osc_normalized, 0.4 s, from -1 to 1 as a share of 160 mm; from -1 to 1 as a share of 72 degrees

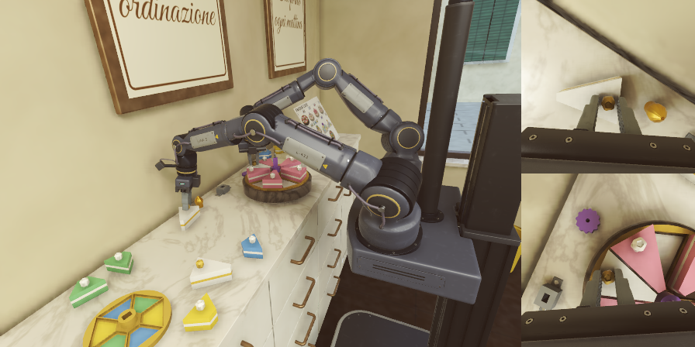R 617 -132 109, 18 -31 -93, -87 -50 0, 18. L 709 202 60, 15 8 -98, 46 -89 0, 26. Base. Camera 34 826 516, 46 -80 -38, -88 -47 -8

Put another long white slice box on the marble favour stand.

[0.000, 0.000, 0.000, 0.000, 0.000, 0.000, 0.37, 0.003, -0.005, -0.007, 0.000, 0.000, 0.000, 0.75, 0.000, 0.000, 0.000]
